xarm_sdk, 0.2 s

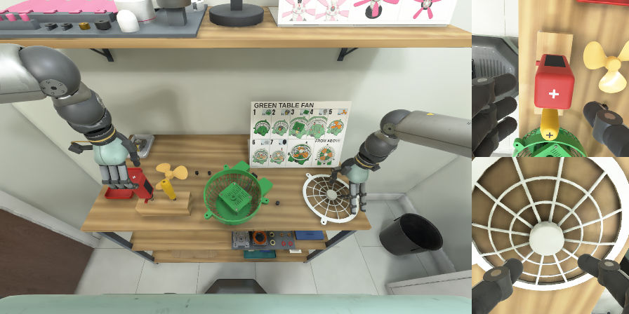R 492 -398 78, -8 15 -99, -96 -28 3, 50, tips 0 -35 145, 23 102 130, 0 33 147, -23 103 129. L 441 310 253, 0 0 -100, 100 1 0, 61, tips 0 40 145, 23 -39 147, 0 -39 147, -23 -39 147. Base. Head 0 50. Camera 132 -1 700, 64 0 -77, 0 -100 0
right.set_servo_cartesian([492.0, -397.8, 77.7, 178.0, 9.3, -74.2])
right.set_gripper_position(337)
right.move_thumb(0.0, -34.7, 144.7)
right.move_index(23.0, 102.0, 129.8)
right.move_middle(0.0, 33.0, 146.7)
right.move_ring(-23.0, 102.6, 129.2)
left.set_servo_cartesian([441.2, 310.5, 253.4, -179.8, -0.2, 90.4])
left.set_gripper_position(413)
left.move_thumb(0.0, 40.2, 145.0)
left.move_index(23.0, -38.9, 146.7)
left.move_middle(0.0, -38.8, 146.8)
left.move_ring(-23.0, -38.9, 146.7)
base.move(0.0, 0.0, 0.0)
head.move(0.1, 50.1)

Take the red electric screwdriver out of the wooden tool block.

right.set_servo_cartesian([492.2, -397.7, 77.7, 178.0, 9.3, -74.2])
right.set_gripper_position(334)
right.move_thumb(0.0, -34.6, 144.5)
right.move_index(23.0, 101.9, 130.2)
right.move_middle(0.0, 32.6, 146.6)
right.move_ring(-23.0, 102.1, 130.3)
left.set_servo_cartesian([443.9, 313.0, 240.9, -179.7, -0.2, 90.4])
left.set_gripper_position(418)
left.move_thumb(0.0, 40.4, 145.1)
left.move_index(23.0, -39.1, 146.4)
left.move_middle(0.0, -39.4, 146.8)
left.move_ring(-23.0, -39.5, 146.7)
base.move(0.0, 0.1, 0.0)
